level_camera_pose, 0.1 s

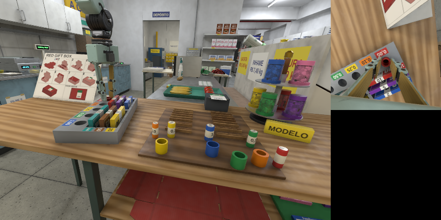R -292 203 749, 0 100 0, 56 0 83, 34. Camera 275, 1 34 94, 100 -4 0
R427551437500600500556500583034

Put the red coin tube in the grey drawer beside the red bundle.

R427551437500600500556500583048
